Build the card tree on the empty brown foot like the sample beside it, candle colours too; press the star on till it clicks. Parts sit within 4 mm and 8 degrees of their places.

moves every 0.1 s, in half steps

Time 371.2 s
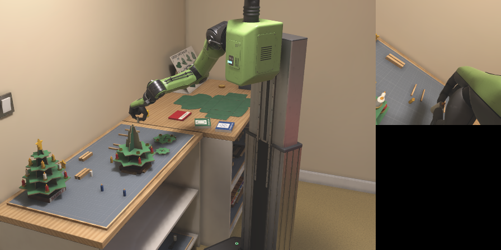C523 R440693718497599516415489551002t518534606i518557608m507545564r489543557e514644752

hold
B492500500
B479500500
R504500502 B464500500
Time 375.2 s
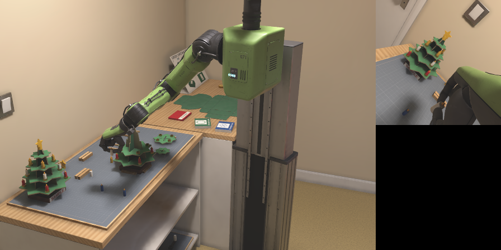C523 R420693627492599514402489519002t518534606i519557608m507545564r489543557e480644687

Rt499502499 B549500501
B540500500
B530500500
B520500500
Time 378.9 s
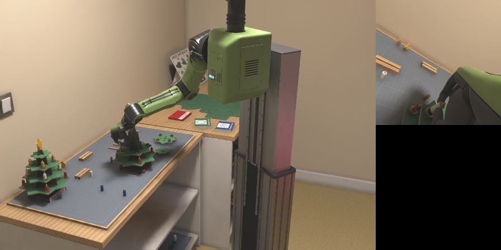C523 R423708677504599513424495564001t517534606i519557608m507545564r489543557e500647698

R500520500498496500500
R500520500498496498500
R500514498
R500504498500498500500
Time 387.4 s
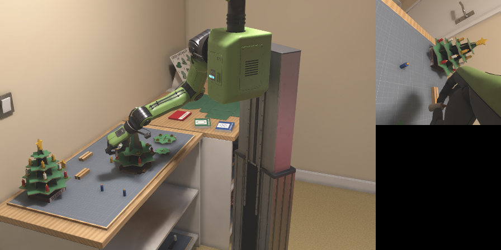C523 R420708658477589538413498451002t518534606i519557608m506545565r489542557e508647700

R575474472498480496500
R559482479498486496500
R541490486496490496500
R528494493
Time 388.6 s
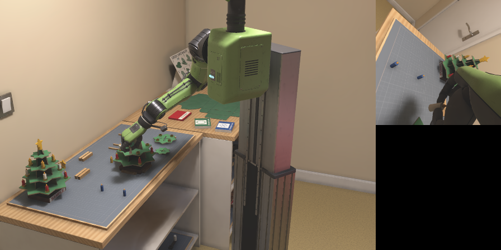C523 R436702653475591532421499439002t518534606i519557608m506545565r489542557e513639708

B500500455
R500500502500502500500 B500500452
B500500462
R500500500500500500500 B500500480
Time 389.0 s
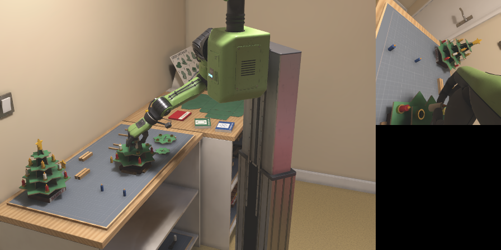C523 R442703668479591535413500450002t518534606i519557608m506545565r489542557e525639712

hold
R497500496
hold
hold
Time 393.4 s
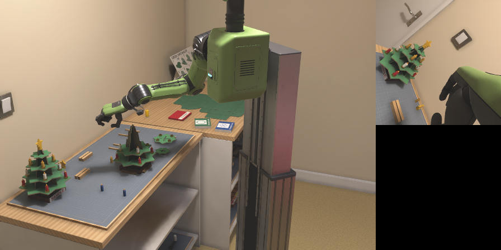C523 R411679666468591526406472481015t517526607i517568608m506544574r490540566e507643707

R461538583500538490500
R467540586502536489500
R473538584502536489500
R479538583500536490500
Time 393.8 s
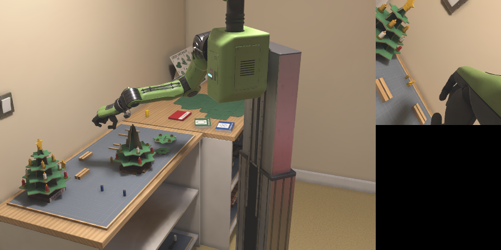C523 R405688684483593533402480506015t517526607i517568608m506544574r490540566e503645704

R485536584500536492500
R491534583500536492500
R495532582500538492500
R500532577500538492500
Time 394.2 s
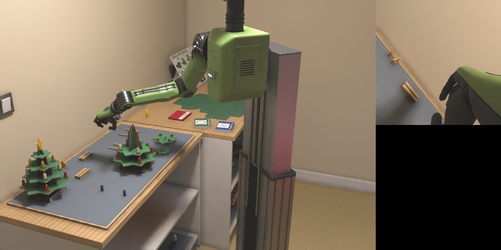C523 R404696700498593536406486532015t517526607i517568608m506544574r490540566e498645702

R504530577500536492500
R510530575500536492500
R516528572500538492500
R519526570500538492500
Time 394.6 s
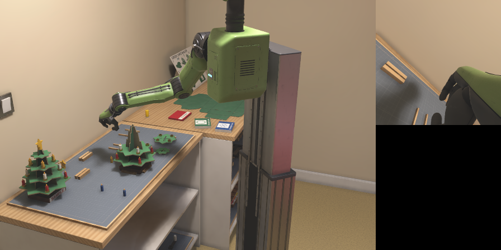C523 R407703715513593534417491555015t517526607i517568608m506544574r490540566e494645700

R523526567500536492500
R528524562502536491500
R532522559500536492500
R535522554500536492500
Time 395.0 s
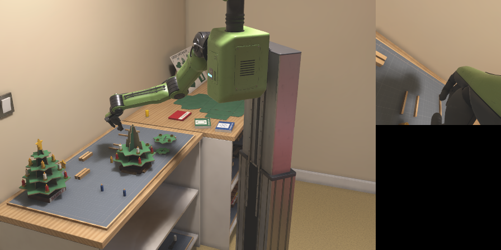C523 R413708728527592529434496575015t517526607i517568608m506544574r490540566e489645697

R538522550500536492500
R541520545500534492500
R540516537500532492500
R534512528501526494500
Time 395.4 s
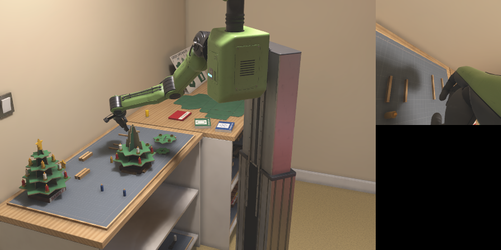C523 R421712736538590521454499589015t517526607i517568608m506544574r490540566e485644695

R524508520501518496500
R519506513501512496500
R509502506
R504500501
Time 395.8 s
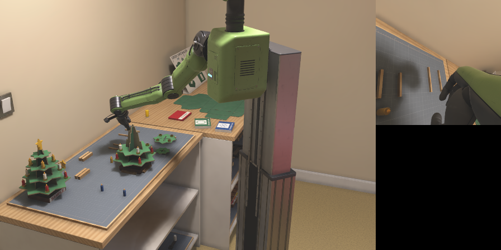C523 R424713738542589519460499592015t517526607i517568608m506544574r490540566e483644694

hold
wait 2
B500500505
B500500519
B500500538
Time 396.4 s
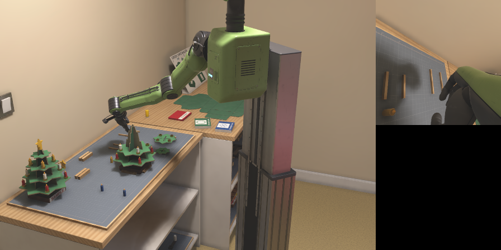C523 R421713735541589520457499590015t517526607i517568608m506544574r490540566e482644693

R497498496 B500500551
R497498494500500500500 B500500552
B500500541
B500500522
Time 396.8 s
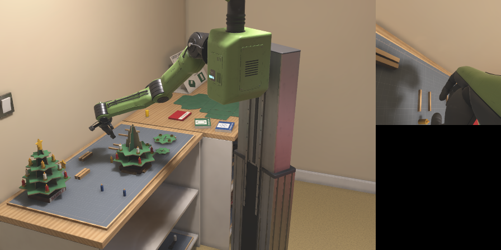C523 R405713715538589526446499584015t517526607i517568608m506544574r490540566e471644683

R504500504 B507500506
R502502506 B522500499
B538500499
B548500499
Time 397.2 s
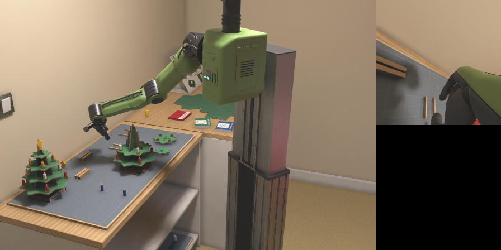C523 R400713712537589525446499584015t517526607i517568608m506544574r490540566e464644678

B549500500
B542500500
R508496504 B526500501
B509500496
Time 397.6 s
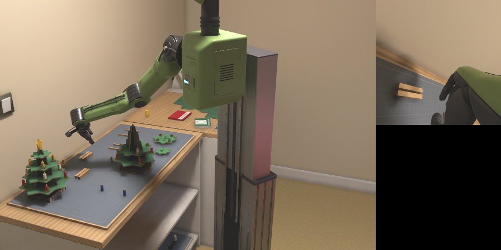C523 R383714702539589526445499584015t517526607i517568608m506544574r490540566e449644669

B500500485
B498500471
R500500502 B500500467
B500500478
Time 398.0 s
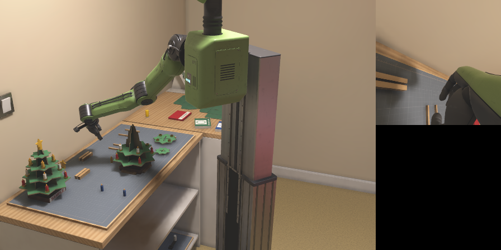C523 R392713714540589523452499588015t517526607i517568608m506544574r490540566e454644675

R496500496
hold
hold
hold
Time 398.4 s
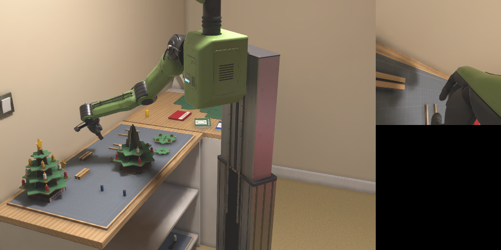C523 R392713713540589523452499588015t517526607i517568608m506544574r490540566e455644675

hold
R504506500500504500500
R512512495500508500500
R523524490498514500500
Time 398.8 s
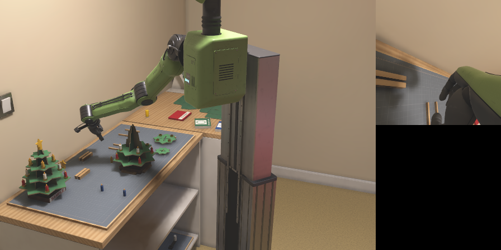C523 R394715713541589521455499589015t517526607i517568608m506544574r490540566e455644675

R535534487498522502500
R545544484498530502500
R552550479500534500500
R554548477500534500500
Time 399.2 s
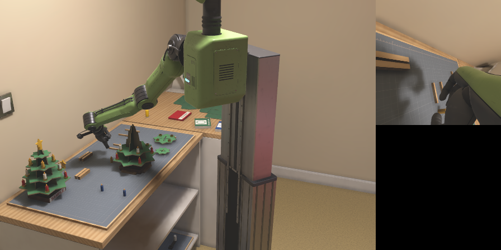C523 R403724709543589511475500597015t517526607i517568608m506544574r490540566e455647671

R552544475502532500500
R544534480502526500500
R536528482502522500500
R523518490502514500500
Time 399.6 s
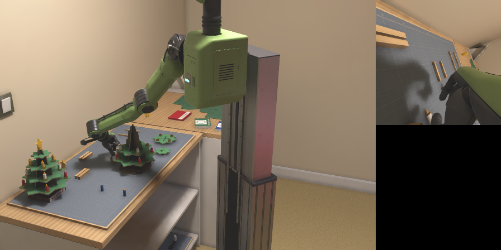C523 R412731705545589505493498600015t517526607i517568608m506544574r490540566e456650667

R515512492502508500500
R508504495500504500500
hold
hold
hold
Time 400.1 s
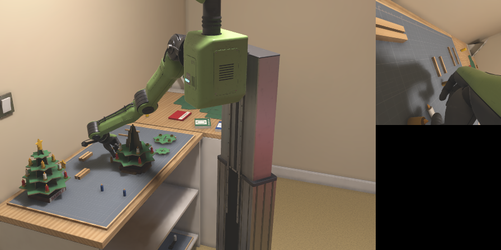C523 R413732704545589504496498600015t517526607i517568608m506544574r490540566e456651666

R502506502
R508514501
R514524501498500500500
R514528501498500502500
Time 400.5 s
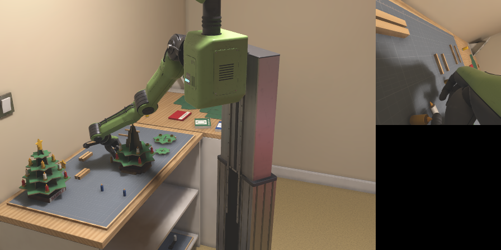C523 R415736704545589503496499600015t517526607i517568608m506544574r490540566e456651665

R512524501498500502500
R510518499
hold
Rt500501500
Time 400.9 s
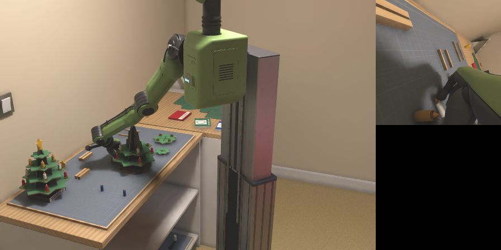C523 R416739704544590502496500600015t517526607i517568608m506544574r490540566e456652664

R500500500500500500500
Rt501505500i501496500
R500500500i501495500
Rt500504500
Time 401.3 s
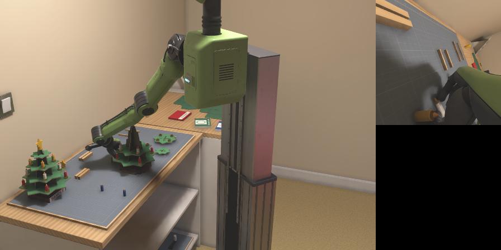C523 R417739704544590502496500600009t518530607i518564608m506544574r490540566e456652664

Ri501495500
Ri500495500
Rt500502500i500495500
Rt500503500i500495500
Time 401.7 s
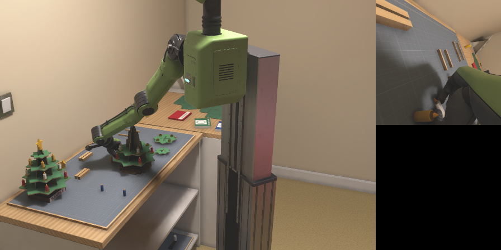C523 R417739704544590502496500600004t517532607i518559608m506544574r490540566e456652664

Rt500503500i501495500
Rt500503499i501495500
Rt500500499i500499499
Rt501503498i500498498m500500497r500500497
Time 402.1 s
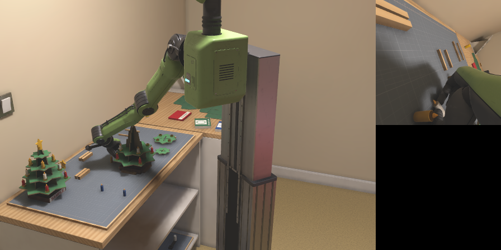C523 R416739704544590502496500600002t517533607i519557608m506544574r490540566e456652664

hold
Rm500500497r500500497
Ri500498500m500500497r500500497
Rt500502499m500500497
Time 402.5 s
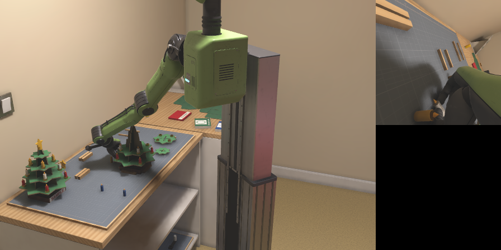C523 R417739704544590502496500600002t518534606i519557608m506544570r490540562e456652664

Rm500500497r500501498
hold
R500498500
R498490500502500498500
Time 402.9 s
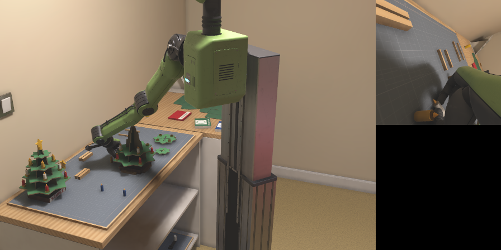C523 R416739704544590502496500600002t517534606i518557608m506544568r490541560e456652664

R494478499
R488464499506498497500
R488456497506498497500
R490460499506500497500
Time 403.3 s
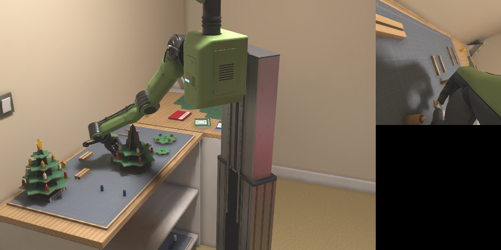C523 R414731704546589506495496600002t517534606i518557608m506544568r490541560e458651667

R492472499504500498500
R496486498
hold
hold
R493498495500498502500
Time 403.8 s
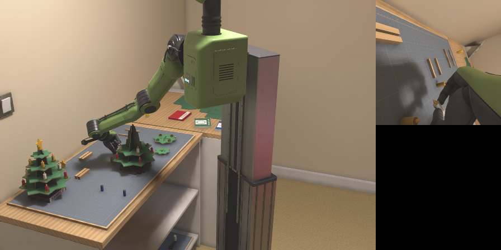C523 R414729704546588507495495600002t517534606i518557608m506544568r490541560e458651668

R485496487499494506500
R471490475497490512500
R460486464498486518500
R453478450494480525500
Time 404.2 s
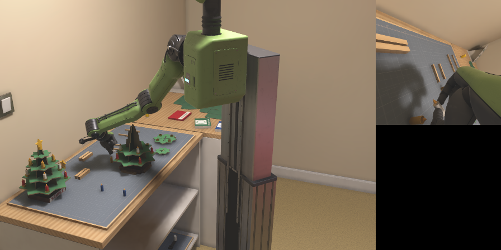C523 R408727699538592508489496599002t517534606i518557608m506544568r490541560e460652669

R450472439493476527500
R453468428491476529500
R456464424489476529500
R464464419489478527500
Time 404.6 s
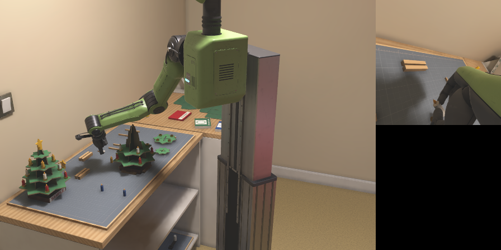C523 R398721686518598508473497596002t517534606i518557608m506544568r490541560e467653672

R466464417486478525500
R467464413484478526500
R469464411482478526500
R469464411480478526500
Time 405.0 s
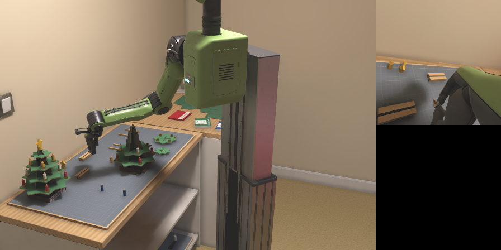C523 R390713668499600498458501591002t517534606i518557608m506544568r490541560e471654673

R469466411480480526500
R467466411478482526500
R463464409478482524500
R459464412478482524500
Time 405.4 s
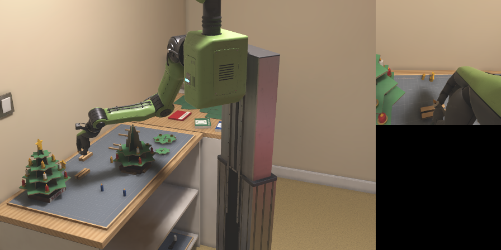C523 R383705649482597483445505584002t517534606i518557608m506544568r490541560e472657670

R457464412476482526500
R460462417476484526500
R462460423478486524500
R468464435482488520500
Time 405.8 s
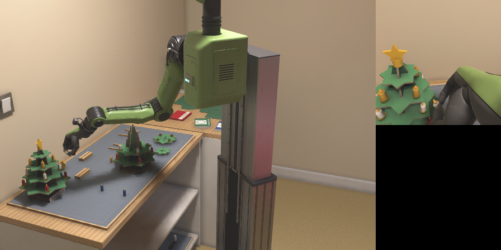C523 R374697632469588465435507576002t517534606i518557608m506544568r490541560e471659665

R475472448485490515500
R485480465491492511500
R492488479495496507500
R497494490496498504500
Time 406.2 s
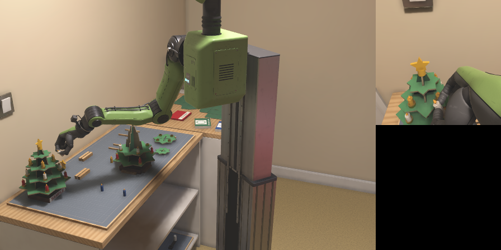C523 R370692623464583457430506571002t517534606i518557608m506544568r490541560e470660661

hold
R500500500
hold
Rt501501499i501497498 B500500499
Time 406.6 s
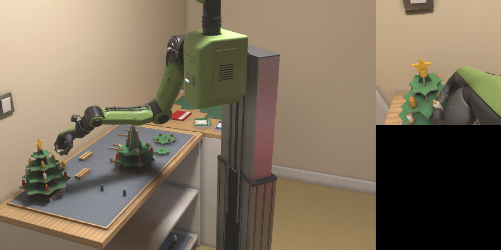C523 R369692623463582456430506571002t517534606i518557608m506544568r490541560e470660661

B500500493
B500500482
B500500469
R500500504 B500500456
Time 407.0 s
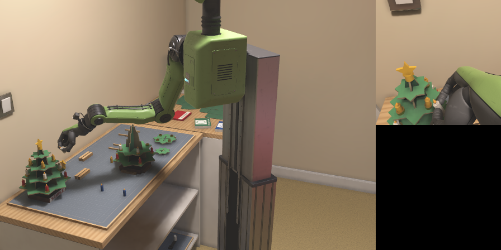C523 R370692630461582458433506574001t518534606i519556607m506544568r490541560e473660664

B500500445
R503500504 B500500436
B500500429
B500500424
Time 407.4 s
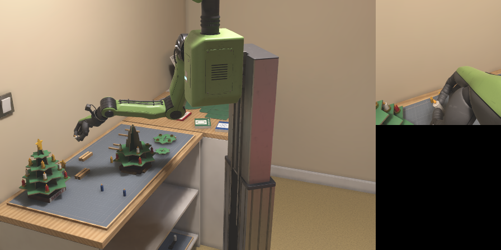C523 R380692663453582467450506586001t518534606i519556607m506544568r490541560e486660674

B500500420
B500500419
B500500420
B500500424
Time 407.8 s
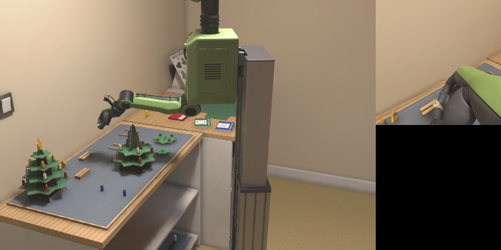C523 R399692696447582478471506595001t518534606i519556607m506544568r490541560e504660682

B500500429
B500500437
B500500446
B500500458
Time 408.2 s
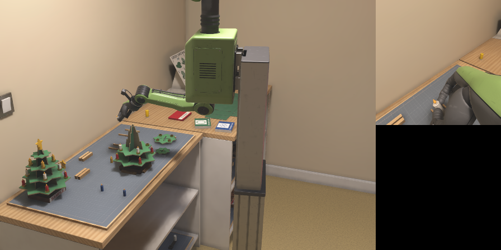C523 R418692717444582488488506599001t518534606i519556607m506544568r490541560e520660686

B500500470
R497500500 B500500483
R496500499
hold
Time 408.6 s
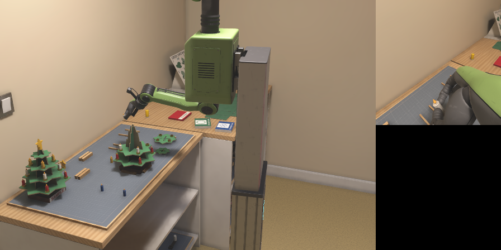C523 R422692722443582490492506599001t518534606i519556607m506544568r490541560e525660687

R499498499
hold
hold
hold
R503504497500498503500
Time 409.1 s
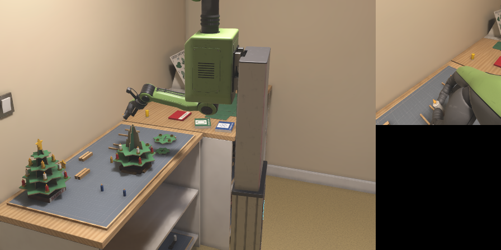C523 R422692722443582490492506599001t518534606i519556607m506544568r490541560e524660686

R507510496503494506500
R518518490504488510500
R527522484506484517500
R537526474504478521500
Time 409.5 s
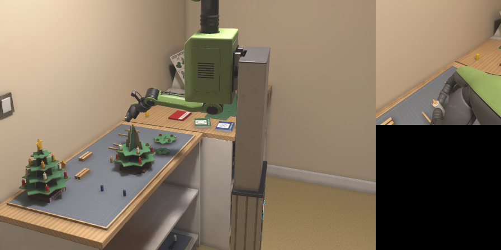C523 R425695720439578488484503599001t518534606i519556607m506544568r490541560e532660687

R544524464503474525500
R549522453500472525500
R553518449497470523500
R556514440494470523500
